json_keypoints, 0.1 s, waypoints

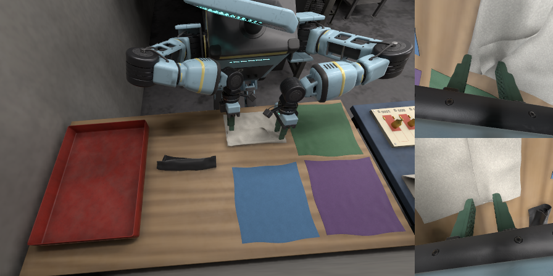R 395 -101 892, 38 0 -93, 92 7 37, 28. L 445 100 879, 24 -1 -97, -97 -7 -24, 38. Base. Camera 863 -209 1597, -51 0 -86, 7 100 -4
{"right": {"points": [349.6, -101.2, 1003.0, 372.6, -102.9, 882.8, 416.7, -99.5, 900.7]}, "left": {"points": [415.8, 101.1, 995.5, 416.8, 98.3, 872.1, 472.7, 102.2, 886.0]}, "base": [0.0, 0.0, 0.000]}

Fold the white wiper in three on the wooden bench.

{"right": {"points": [348.5, -103.2, 1007.6, 363.9, -104.1, 886.2, 409.1, -101.2, 901.3]}, "left": {"points": [428.1, 100.9, 994.2, 414.1, 99.0, 871.6, 471.3, 101.9, 878.6]}, "base": [0.0, 0.5, 0.000]}
